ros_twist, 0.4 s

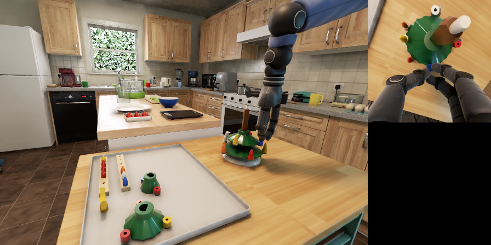R 591 -356 123, 5 -9 -99, 10 -99 10, 0, tips 0 -9 175, 15 13 178, -15 1 174. Base. Camera 370 261 318, 69 -67 -26, -69 -72 3

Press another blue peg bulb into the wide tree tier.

twist: {linear: {x: -0.002, y: 0.001, z: -0.030}, angular: {x: 0.00, y: 0.00, z: 0.00}}
gripper: {position: 0.000}
thumb: {thumb_x: 0.000, thumb_y: 0.005, thumb_z: -0.001}
index: {index_x: 0.000, index_y: 0.003, index_z: 0.006}
middle: {middle_x: 0.000, middle_y: 0.000, middle_z: 0.000}
cmd_vel: {linear: {x: 0.000, y: 0.000}, angular: {z: 0.000}}
